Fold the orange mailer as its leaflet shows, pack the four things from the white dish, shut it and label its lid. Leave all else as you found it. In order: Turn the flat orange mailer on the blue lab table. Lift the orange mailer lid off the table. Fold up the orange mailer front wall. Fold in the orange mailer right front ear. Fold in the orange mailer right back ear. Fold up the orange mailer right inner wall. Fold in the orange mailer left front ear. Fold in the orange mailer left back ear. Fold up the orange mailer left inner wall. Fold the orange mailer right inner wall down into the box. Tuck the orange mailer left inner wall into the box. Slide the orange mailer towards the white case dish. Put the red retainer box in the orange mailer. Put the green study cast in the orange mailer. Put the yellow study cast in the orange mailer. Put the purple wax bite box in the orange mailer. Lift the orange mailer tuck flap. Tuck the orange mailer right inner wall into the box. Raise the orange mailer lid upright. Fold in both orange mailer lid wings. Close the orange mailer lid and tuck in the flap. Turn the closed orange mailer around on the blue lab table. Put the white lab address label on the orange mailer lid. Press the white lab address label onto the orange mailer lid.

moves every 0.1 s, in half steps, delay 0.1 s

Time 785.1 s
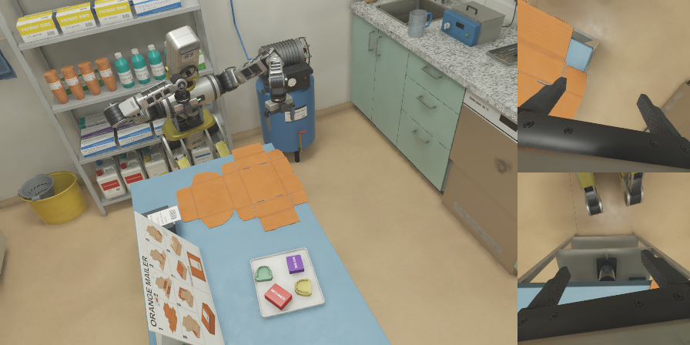C541 R393762639500600500587500549110e330719605 L496764624500600500587500549110e491720695

hold
R500496500 L500496500
R500488500e500488500 L500488500e500488500
R500476500e500474500 L500474500e500474500
R500464500e500464500 L500464500e500462500
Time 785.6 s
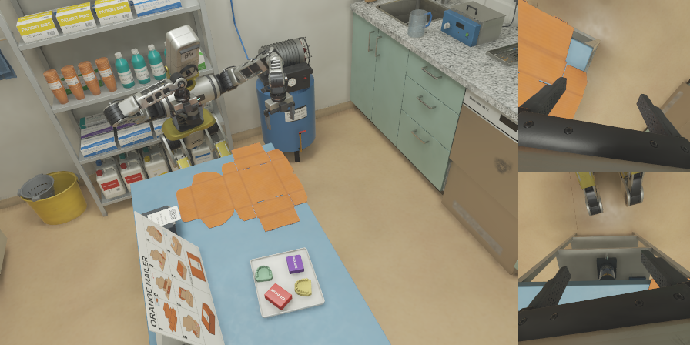C541 R393760639500600500587500549110e330718606 L496762624500600500587500549110e491719695

R500454500e500458500 L500456500e499458498
R500446500e501454502 L500446500e497454499
R500452500e501454502 L500450500e499456498
R500458500e500458500 L500458500e500458500
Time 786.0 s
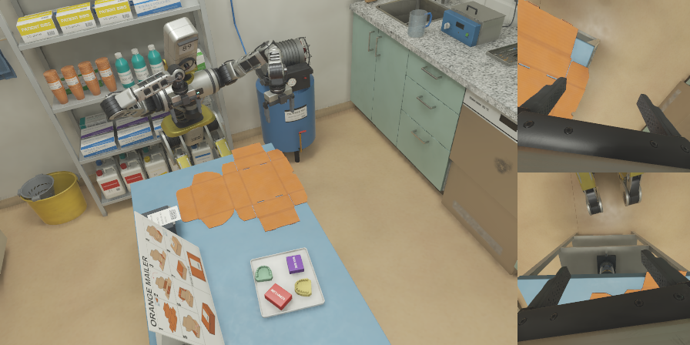C541 R393748639500600500587500549110e330706606 L496750624500600500587500549110e491708695

R500460500e500460500 L500462500e500460500
R500458500e500460500 L500460500e500460500
R500462500e500460500 L500460500e500460500
R500462500e500460500 L500460500e500460500
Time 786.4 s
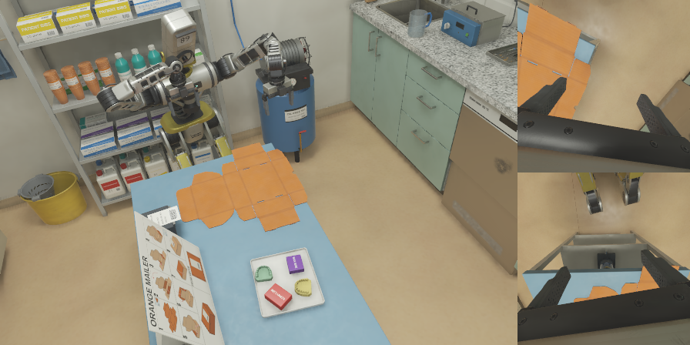C541 R393740639500600500587500549110e330700606 L496742624500600500587500549110e491701695

R500460500e500460500 L500460500e500460500
R500458500e500458500 L500460500e500460500
R500460500e500458500 L500462500e500460500
R500460500e500460500 L500460500e500460500
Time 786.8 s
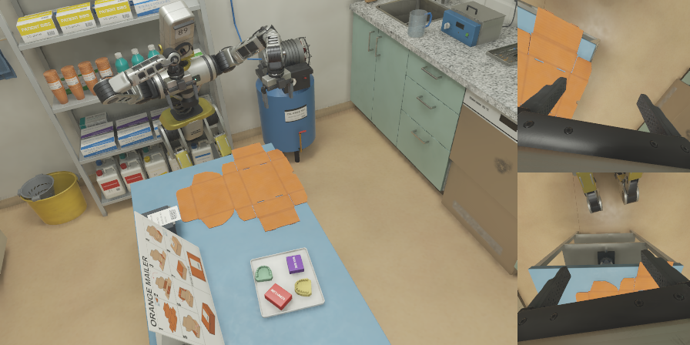C541 R393732639500600500587500549110e330691606 L496734624500600500587500549110e491692695

R500462500e500460500 L500460500e500460500
R500462500e500460500 L500460500e500460500
R500462500e500460500 L500462500e500460500
R500466500e499462498 L500468500e503462501
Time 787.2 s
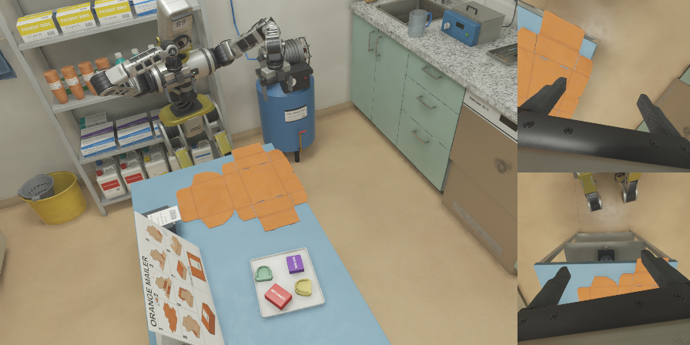C541 R393723639500600500587500549110e330682606 L496725624500600500587500549110e491684695

R500476500e500468496 L500476500e504468503
R500490500 Le503482501
hold
hold
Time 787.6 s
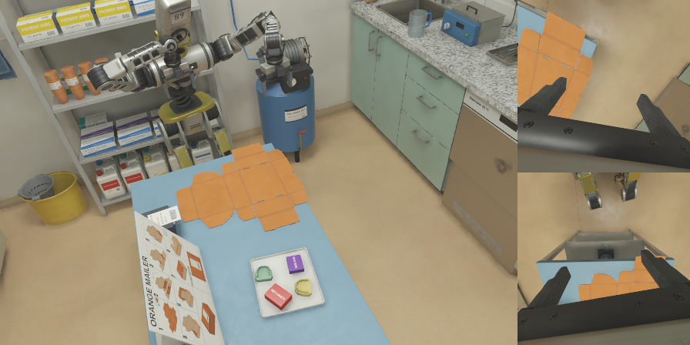C541 R393719639500600500587500549110e330676605 L496721624500600500587500549110e491677695

hold
hold
R500498500
L500500500
L502506499503498496500
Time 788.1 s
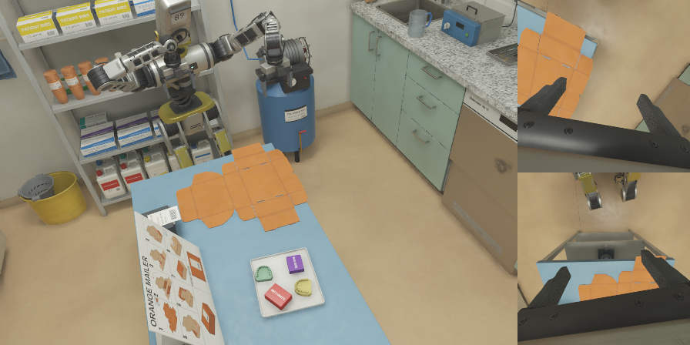C541 R393719639500600500587500549110e330676605 L496721624500600500587500549110e491677695

L504516500505496493500
L509526500506492490500e502512490
L511534499508490485500e504518487
L513542500510488479500e503520480
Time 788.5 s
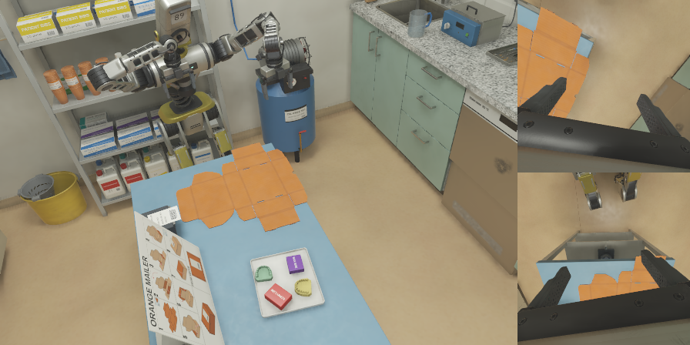C541 R393719639500600500587500549110e330676605 L497724624505600503585494552110e491678694

L514548497511488477500e502522477
L516554496511486472500e500528473
L518558495508486467500e501532470
L516560492506486463500e500538469
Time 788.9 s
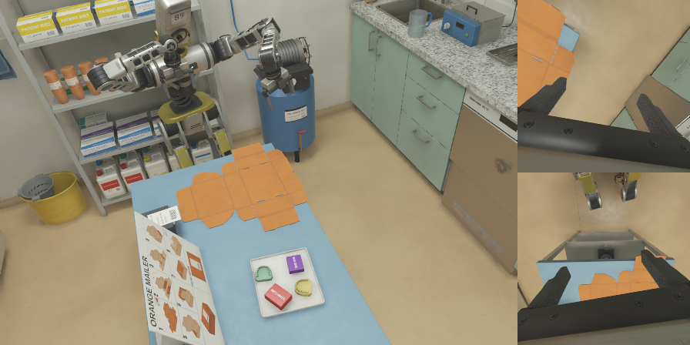C541 R393719639500600500587500549110e330676605 L501736623524596513576473559110e492685688

L514560488502486461500e499540471
L510562484497488459500e498544470
L505562479490492458500e498550470
L498562474483494457500e496554471
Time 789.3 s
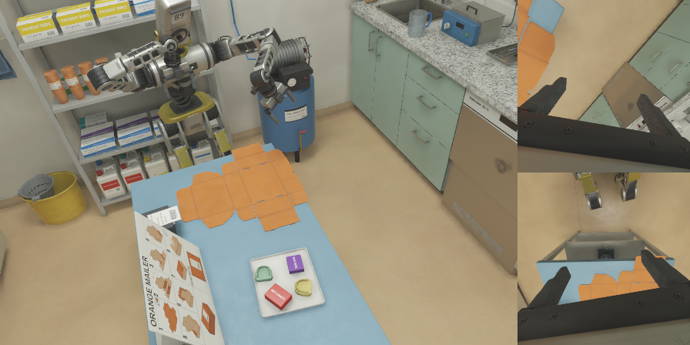C541 R393719639500600500587500549110e330676605 L503748621547587517561455565110e491692682

L490560467476496458500e493562468
L479556463468500460500e491566469
L466554459461504464500e489564474
L454550458455506469500e489570479
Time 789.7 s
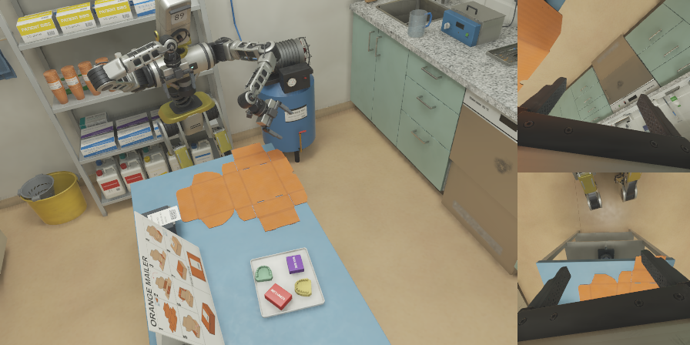C541 R393719639500600500587500549110e330676605 L500762613573568502542452577110e489709674

Re499498498 L440546457448508477500e486574480
L430542459443510484500e485576488
L418536463437512491500e481576489
L410528469434512498500e478574493
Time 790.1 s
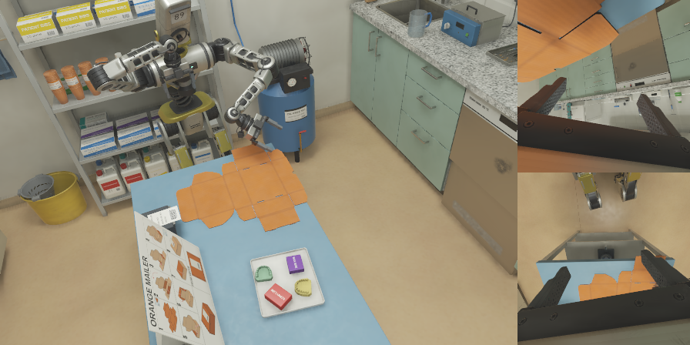C541 R393719639500600500587500549110e330676605 L488771605582553478541474587110e487721671

L405518476433512505500e476572497
L402510485432510512500e474572502
L402502492431510519500e473570505
L405496499434510525500e473568509
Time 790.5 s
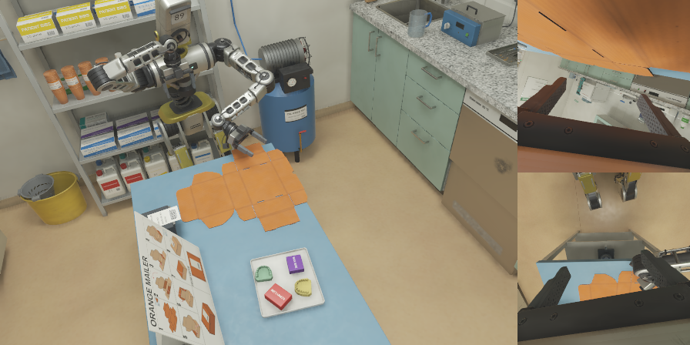C541 R393719639500600500587500549110e330676605 L465776600576536446548526584110e480741671

L411488507436508528500e472564512
L418480515437506530500e470560515
L427476519440504533500e470556515
L436472524445504533500e472550516
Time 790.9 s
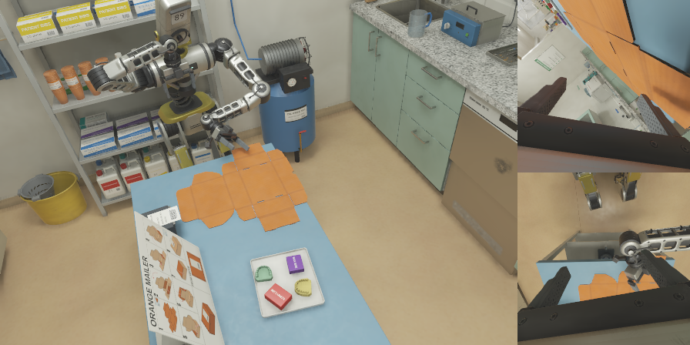C541 R393719639500600500587500549110e330676605 L448773602567523430542566562110e475751673

L446472525449502533500e472544516
L455470525453500531500e474538515
L463472525456500529500e477534516
L471474526463500525500e479530515
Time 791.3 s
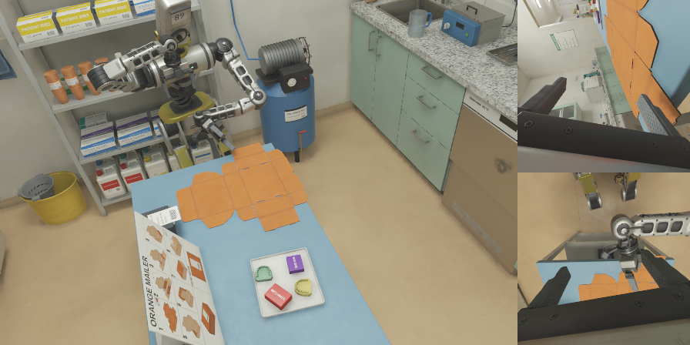C541 R393719639500600500587500549110e330676605 L435766608562509422520594526110e468762677

L478478523469500523500e482526514
L483482520474498520500e483520511
L488484515480498514500e487514509
L492488511487500509500e492510506
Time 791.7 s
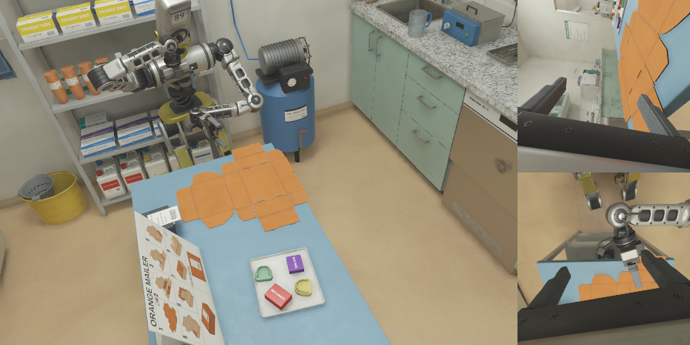C541 R393719639500600500587500549110e330676605 L431762613562502421503600505110e464767680

L496496506494500505500
hold
hold
hold
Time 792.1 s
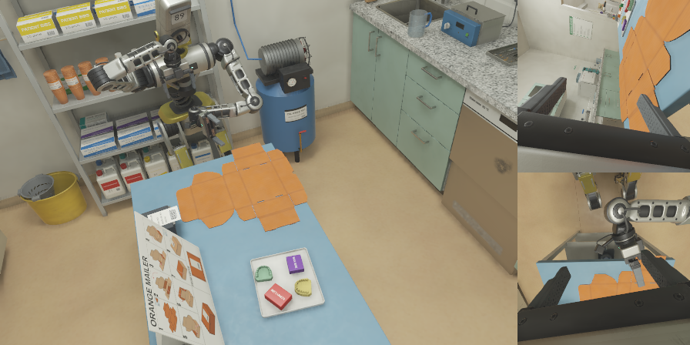C541 R393719639500600500587500549110e330676605 L430761614562500421500600500110e464768680

L502506504526498467460e494518519
L505514509551498433460e484536539
L506518512563496421460e479544551
L506516512565496420475e474544554
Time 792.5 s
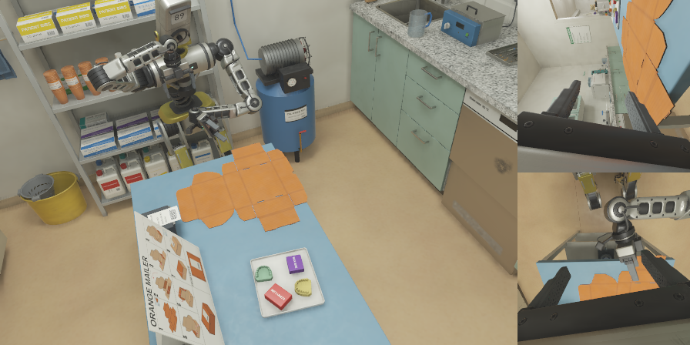C541 R393719639500600500587500549110e330676605 L431763616563500422537588530069e461774687

L505516513566496422500e471542557
L505516513566496422500e465540560
L505516513566498422500e472530550
L505516511568498423500e482520536
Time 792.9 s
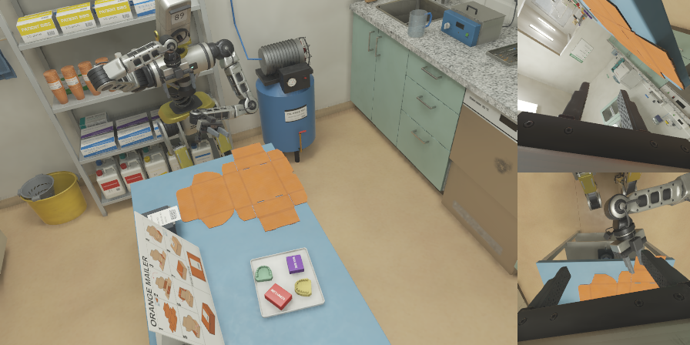C541 R393719639500600500587500549110e330676605 L432767618565500424572532562045e455782699

L505516511568496423500e494508519
L506516512567496424500e495506516
L505516513567496424500e497506517
L506518512569496424500e501504511
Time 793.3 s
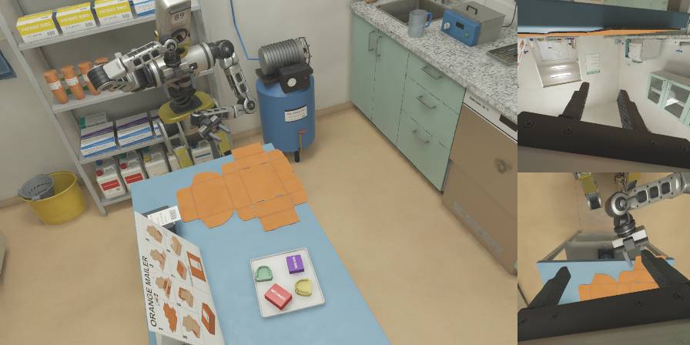C541 R393719639500600500587500549110e330676605 L433770621567500426567457561045e454784703

L505516511569496424500e498504514
L505516511570496426500
L505518513570496426500e495506516
L504522512568496430500e495506516
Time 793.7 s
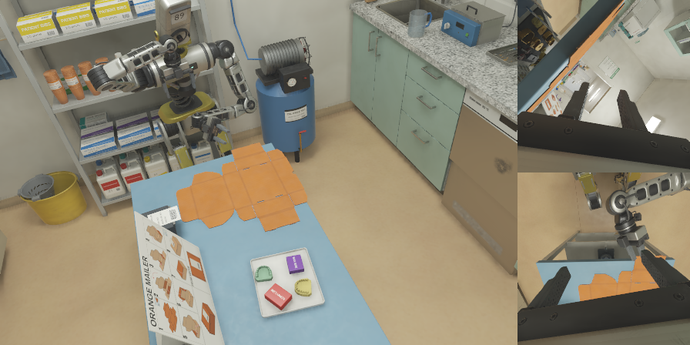C541 R393719639500600500587500549110e330676605 L434773623569500427532411531045e454784705

L500538509551490450500e482508514
L498556505530486471500e461512515
L499568498513482486500e450512507
L501568493503480496500
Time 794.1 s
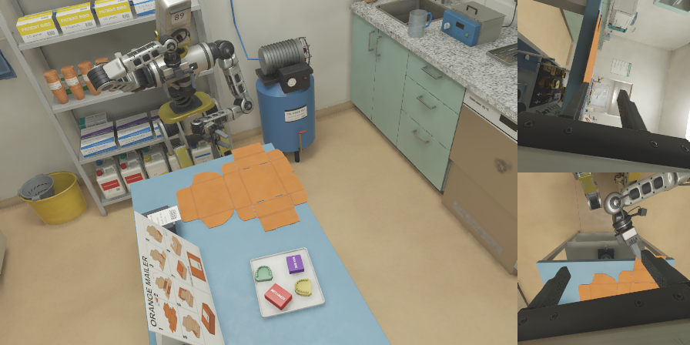C541 R393719639500600500587500549110e330676605 L434783625574500433500400500045e449786709

L502542495
L500514500501496502500
L500502500
hold
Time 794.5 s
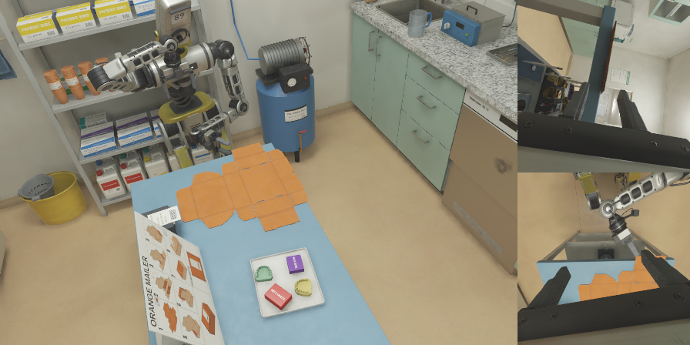C541 R393719639500600500587500549110e330676605 L434790624579499439499400500045e443787708

L502500499
L511498495
L521498489
L526498485
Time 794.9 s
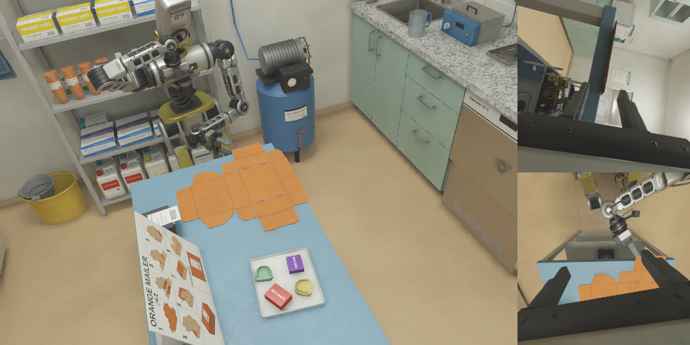C541 R393719639500600500587500549110e330676605 L436790623579500439500400500045e443787708

L529498486
L529498486
L525498487
L514500493
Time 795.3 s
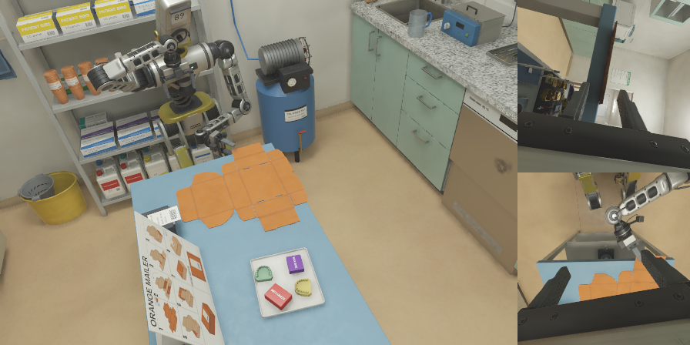C541 R393719639500600500587500549110e330676605 L442790619579500439499400500045e447786707

hold
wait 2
L500500500500500500460
L500500500500500500460
L500500500500500500469
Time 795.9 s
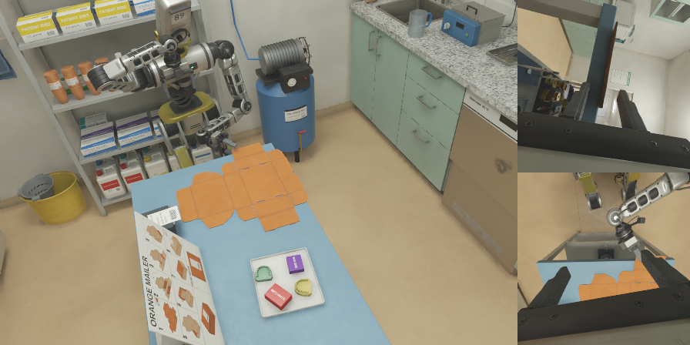C541 R393719639500600500587500549110e330676605 L443790619579500439499400500031e447786707

hold
hold
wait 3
L505498506500504500500
L515496517500510500500
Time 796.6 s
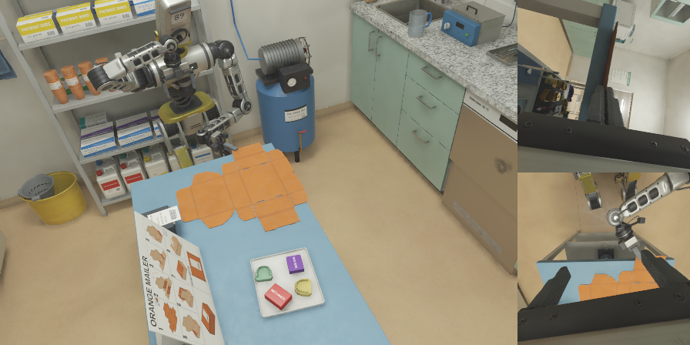C541 R393719639500600500587500549110e330676605 L443790620579500438500400500002e448786707

L524496526500514500500
L526498529499516498500
L529498530499518498500
L532498528500520500500
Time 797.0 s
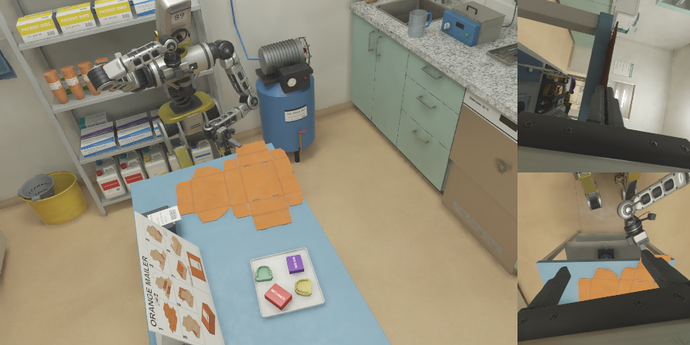C541 R393719639500600500587500549110e330676605 L449789626570500429500400500002e460784717

L535498529500520500500e570470545
L538500530499520498500
L540500527499524498500
L542500526500526500500
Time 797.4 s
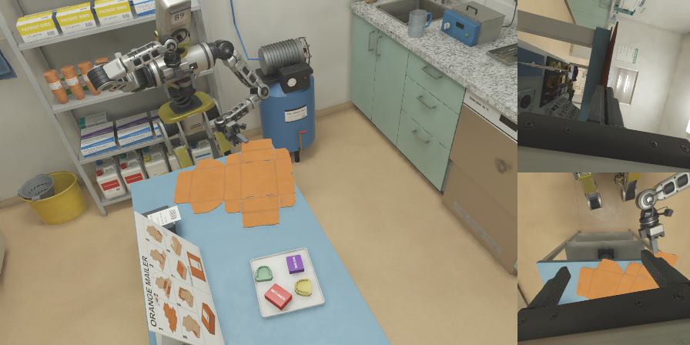C541 R393719639500600500587500549110e330676605 L457789632557500418499400500002e475776728

L545498522500526500500
L545498518499526498500
L545500513499526498500
L543500510500526500500
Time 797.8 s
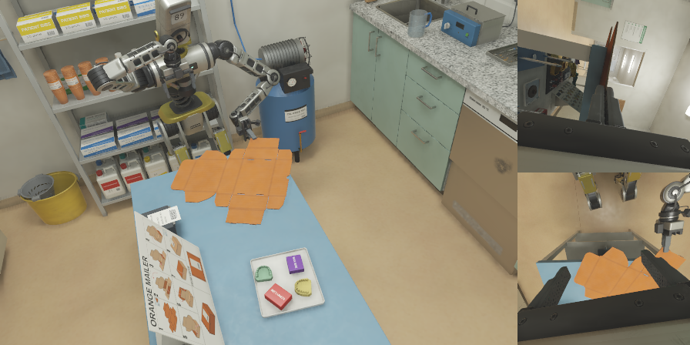C541 R393719639500600500587500549110e330676605 L465789635541500409499400500002e486766736

L543498505500524500500
L541500502500524500500
L540500495500526500500
L540500491500526500500
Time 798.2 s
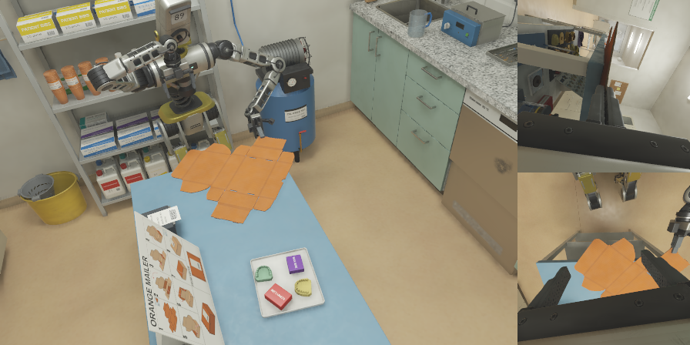C541 R393719639500600500587500549110e330676605 L474789636521500402500400500002e495753742

L538498487500526500500
L537498485500526500500
L535500480498526501500
L533500477498526501500
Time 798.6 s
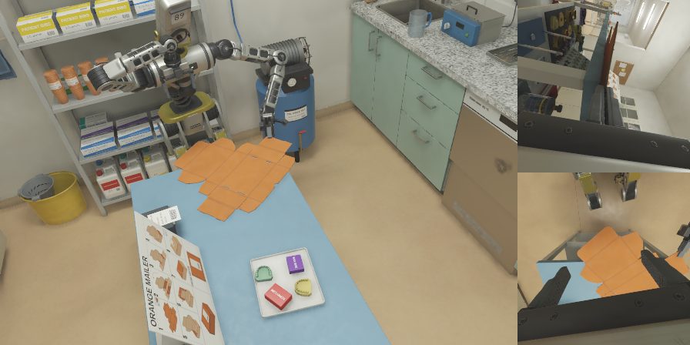C541 R393719639500600500587500549110e330676605 L482789633501500400499400500002e499745743

L532500470500526500500
L530500467500526500500
L526500462500526500500
L522500460500526500500
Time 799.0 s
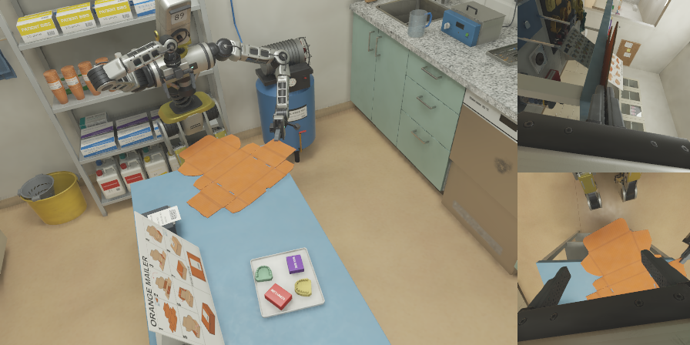C541 R393719639500600500587500549110e330676605 L489789627480500402499400500002e501742737

L520500456500524500500
L518500455500524500500
L514500457500522500500
L510502459501520502500
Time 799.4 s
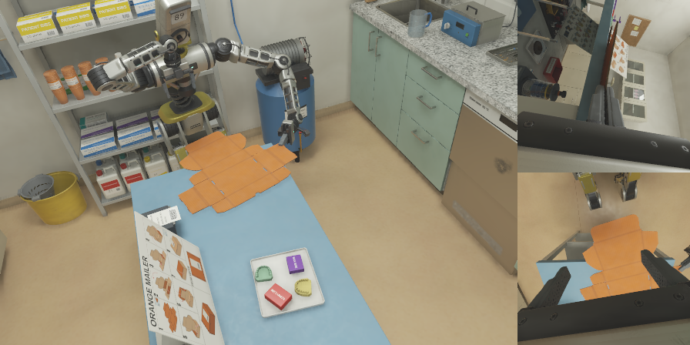C541 R393719639500600500587500549110e330676605 L493789616459500409499400501002e502743720

L509502460501518502500e493500420
L507502461500518500500e488498419
L507500461499516498500e483504421
L505504462500514500500e472512422
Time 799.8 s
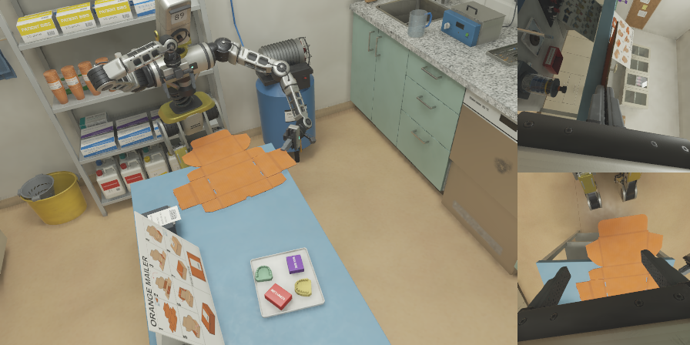C541 R393719639500600500587500549110e330676605 L495790608446500416500400500002e499743703

L503500471500510500500
L502498486
hold
L502500499500500500500
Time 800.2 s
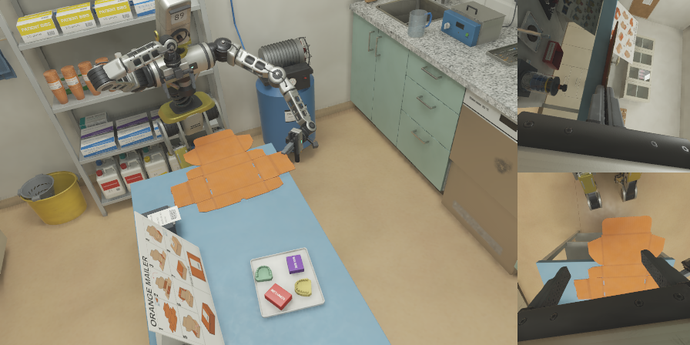C541 R393719639500600500587500549110e330676605 L495789604442500419500400500002e496744696

hold
hold
hold
L501500502500502500540
L500500500500502500540
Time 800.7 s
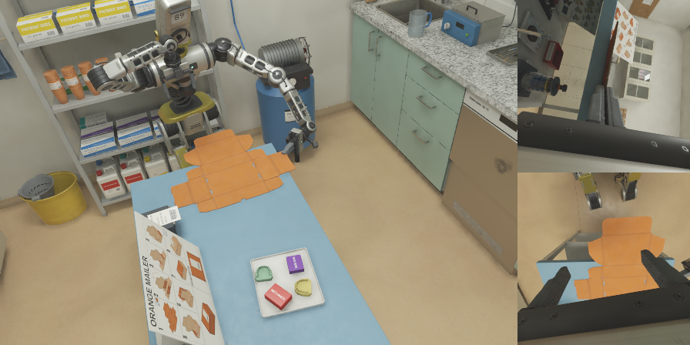C541 R393719639500600500587500549110e330676605 L495789604442500419500400500002e496745695

L500500500500500500540
L500500500500500500510
hold
hold
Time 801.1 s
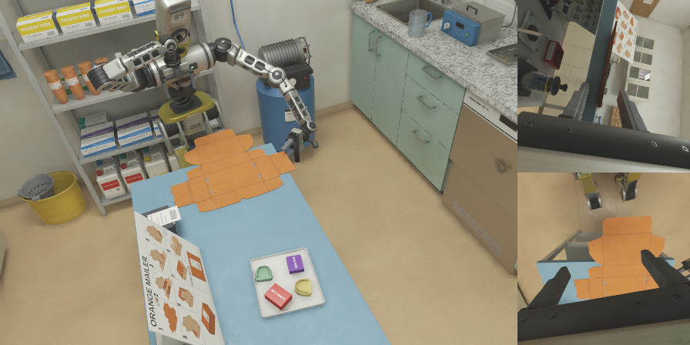C541 R393719639500600500587500549110e330676605 L495789604441500419500400500044e496745695

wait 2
L507500510
L519500529
L531492543502500499500e521476528
L533476548504500495500
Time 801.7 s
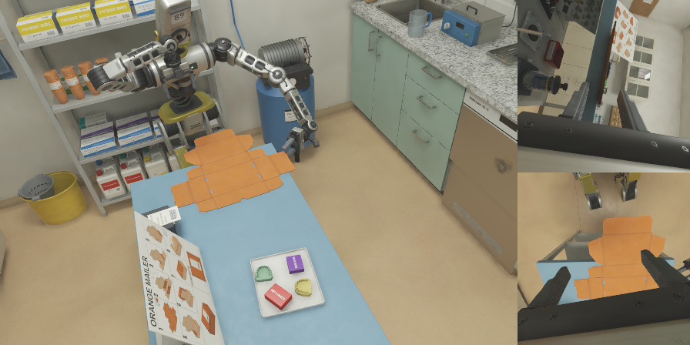C541 R393719639500600500587500549110e330676605 L497789606441500419500400500044e496744697

L530454541512500489500
L523432531521500485500
L515418521529500481500
L510414515529500478500
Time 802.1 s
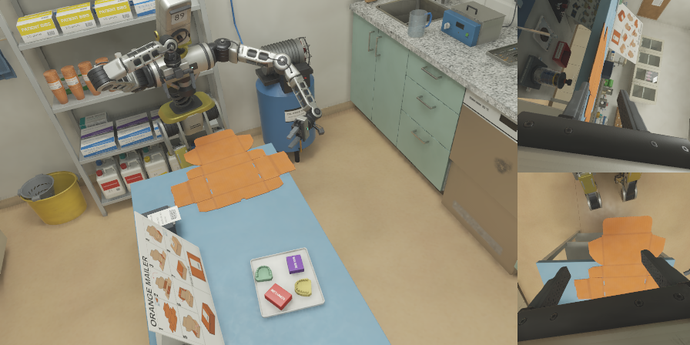C541 R393719639500600500587500549110e330676605 L503780615442512420493401491044e505730708

L505434511523500484500
L503468505
hold
hold
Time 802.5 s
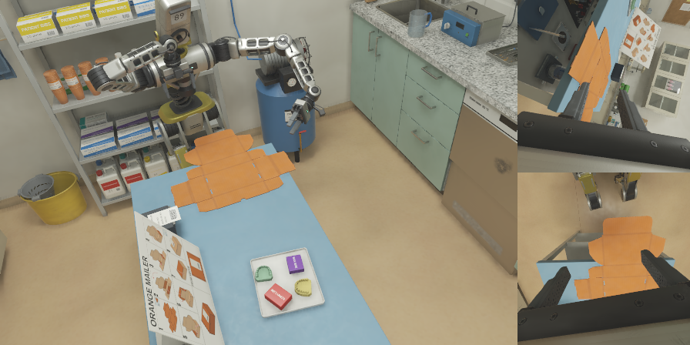C541 R393719639500600500587500549110e330676605 L505767618445531423482405475044e508714716

L499498498
B504500498
B516500491
B532500483
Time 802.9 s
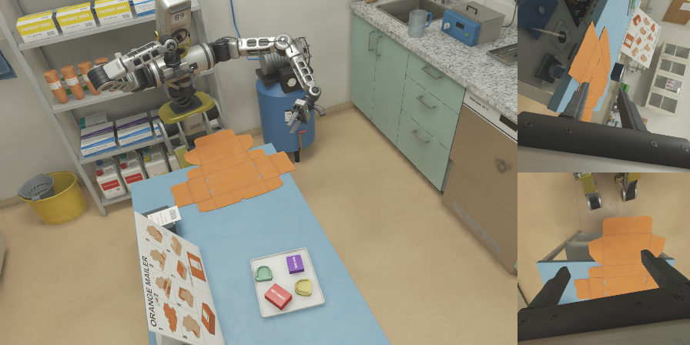C541 R393719638500600499587500549110e330676604 L505767616444530423482405476044e509714712

L502504495502500499500 B545499476
L500504496 B552498472
B551498472
B544499476
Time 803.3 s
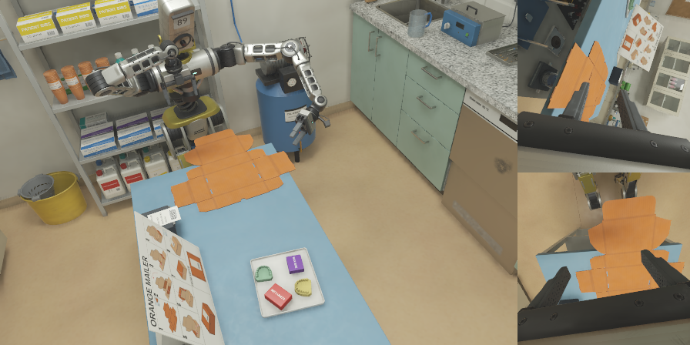C541 R397719619500600500591500542110e331676589 L507767589439531427480405476044e518714683

B531500483
L502498504 B515500492
hold
hold
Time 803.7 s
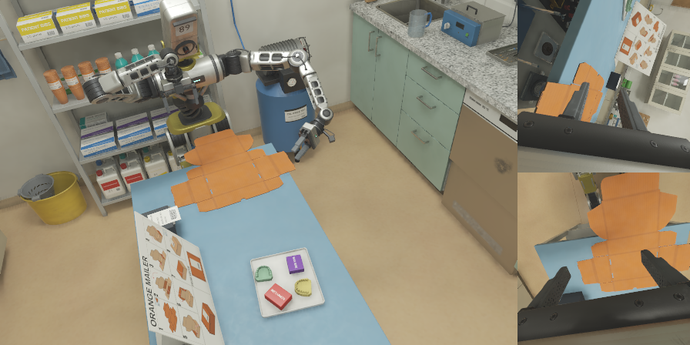C541 R399719608500600500592500539110e332676583 L507767573435531430479405477044e522714671

hold
hold
hold
hold
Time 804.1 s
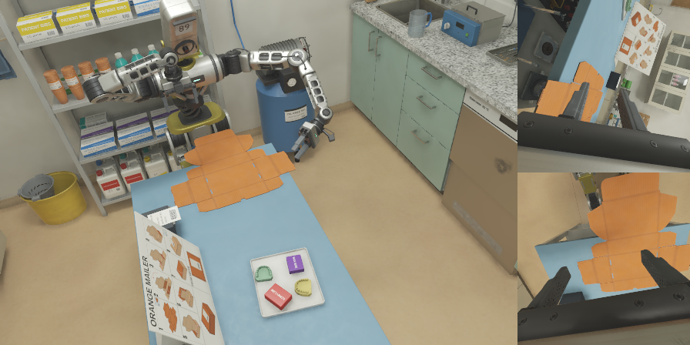C541 R398719609500600500592500539110e332676584 L507767575436531430479405477044e521714672

hold
L500498496500498500500
L504494489498494501500
L505488479496488505500
L508482471496484505500
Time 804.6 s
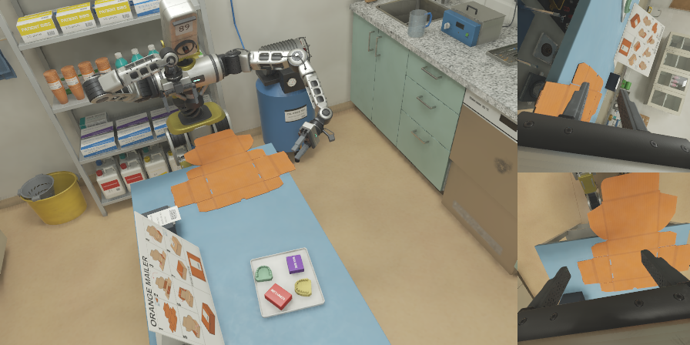C541 R398719609500600500592500539110e332676584 L508766573438530428480405478044e521714672

L511478465494478505500
L517472458493474508500
L521470458495470512500
L527466455497464513500
